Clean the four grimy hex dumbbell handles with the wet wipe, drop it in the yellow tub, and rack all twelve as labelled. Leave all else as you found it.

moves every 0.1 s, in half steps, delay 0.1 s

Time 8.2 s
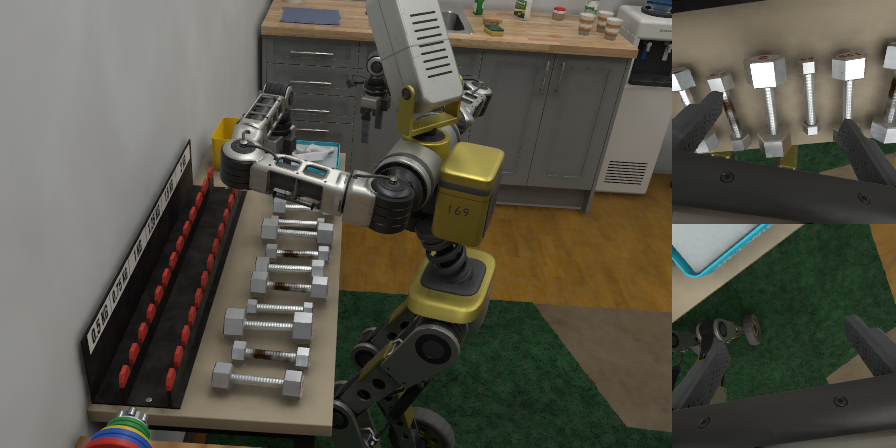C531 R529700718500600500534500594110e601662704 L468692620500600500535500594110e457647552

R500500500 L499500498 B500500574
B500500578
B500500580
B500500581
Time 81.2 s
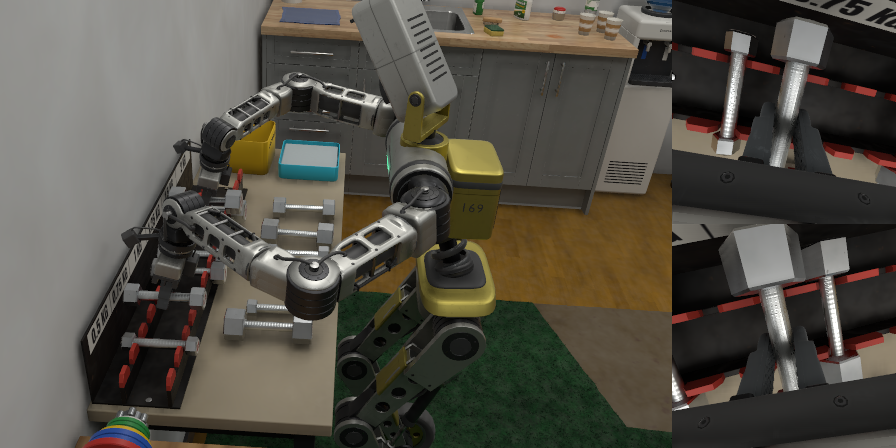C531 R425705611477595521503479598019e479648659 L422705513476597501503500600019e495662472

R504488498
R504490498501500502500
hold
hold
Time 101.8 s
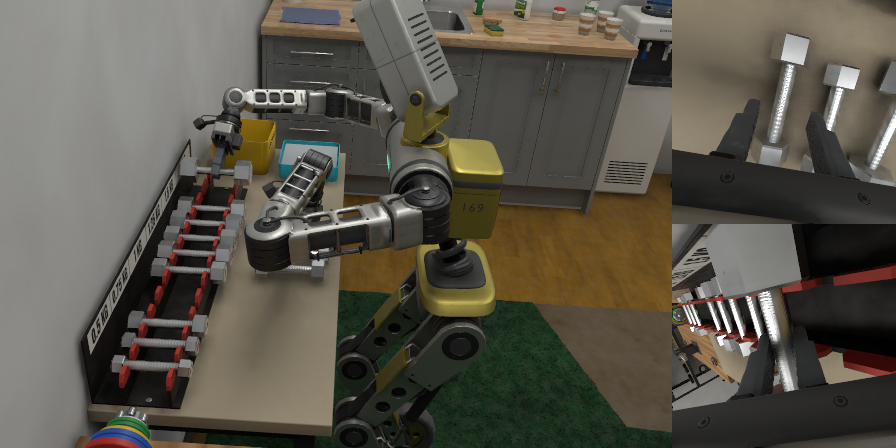C531 R427704645484570430502571571019e507668696 L480714578476597500501500600046e475664508

R502536504504500500500e499506498 L502580499501500502500
R502536504507500501500e497508497 L502564499
R503536501509500501500e498510496 L502542499
R503532501509502501500e497508497 L502520499
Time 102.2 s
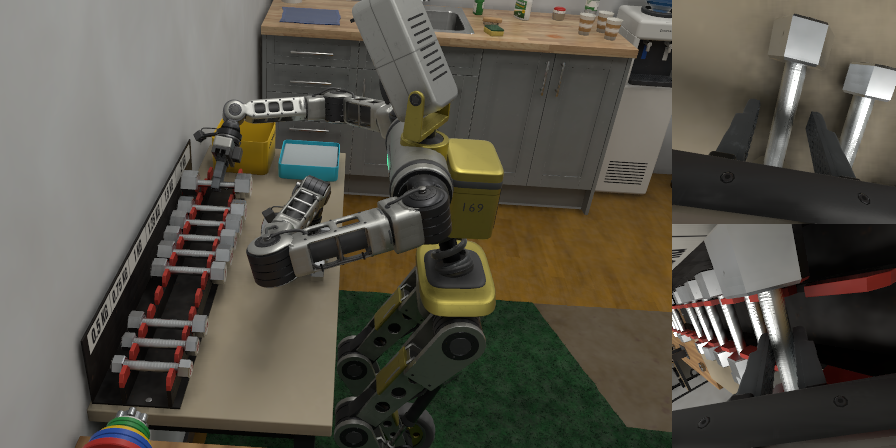C531 R427715645485573433502568574019e506670696 L479729578476597500501500600046e476673507

R503520501507500501500e495502498
R503508501503500501500e497502499
R502508499500500500527e499504498 L502498499500500500460
R502502499 L502498499500500500460
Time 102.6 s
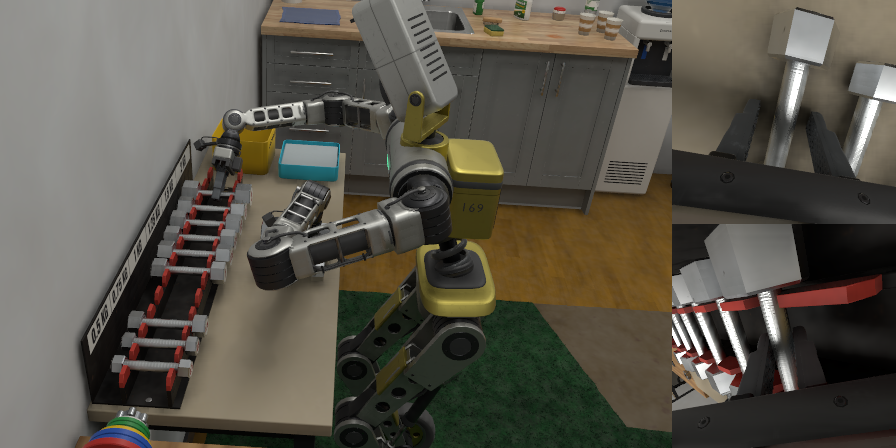C531 R427721645485576437502564577019e506672695 L479731578476597500501500600042e477674507

L502498499500500500474
R504510505
R503506503 L500496500
R505492511 L500482500
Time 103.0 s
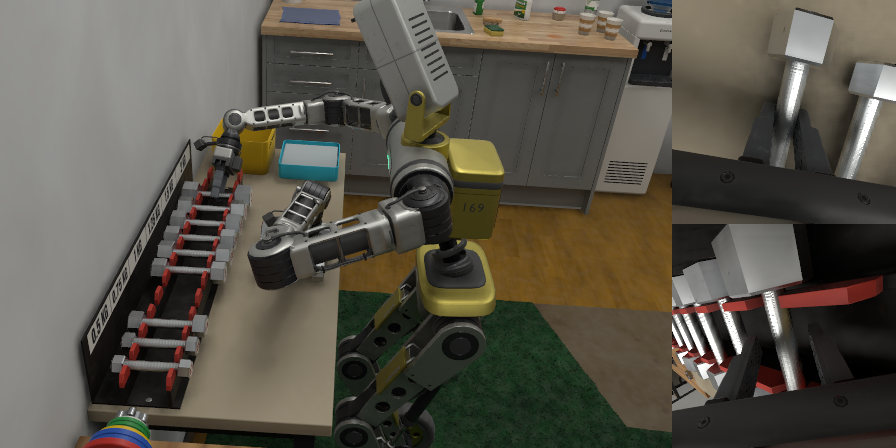C531 R427721645484575436502565576046e506672695 L480731578476597500501500600019e477674507

R506474519 L500460500
R507448521 L501426502
R511428515500500500482 L500396500
R525420503 L488388492
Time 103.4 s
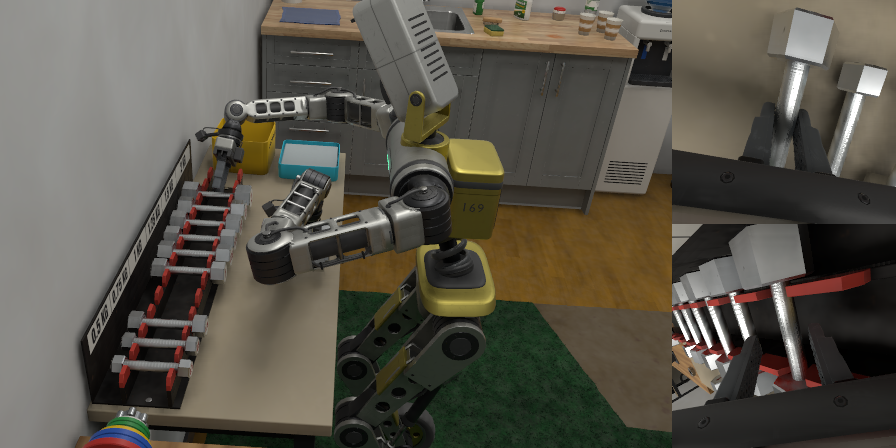C531 R428713648484576436502565576046e507670696 L480721578476597500501500600019e476671507

R544428490 L471396484e497426477
R569460479498502501500 L445428467e507424456
R588492472496502500500e571484540 L422460453e521458437
R598512470 L409484443e523488436
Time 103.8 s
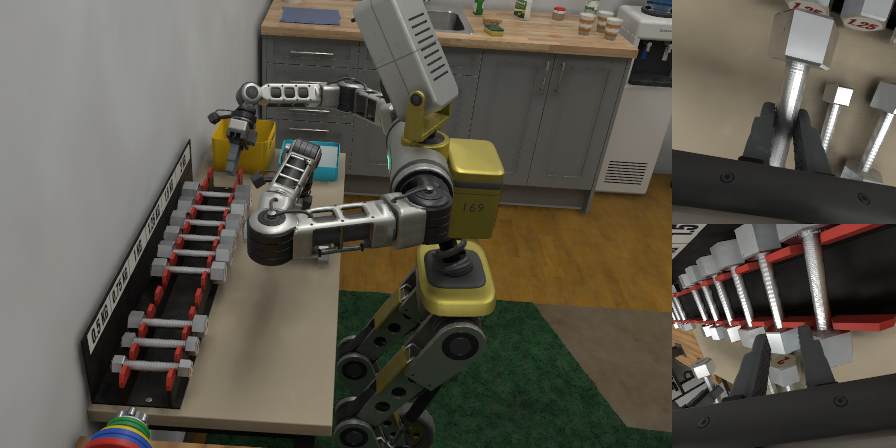C531 R439702646483575436503565576028e515665702 L471704572476597500502500600019e476657503

R598512470496500500500 L406494442501502502500e523496442
R598514470494502500500 L406496442e522496454
R598512470494502500500 L406496442e518498464
R598512470496500500500 L406496442
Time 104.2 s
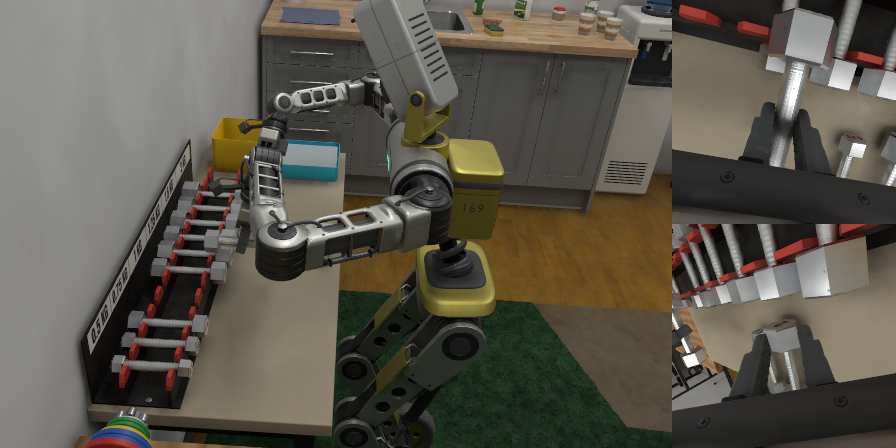C531 R459704639482573434504568574028e531662709 L451704560476597501503499600019e481656491

R599512471496500500500 L407496444
R592512472496500500500 L409496445
R585510475496500500500 L418496450
R566508481497500499500 L436496462499502503500
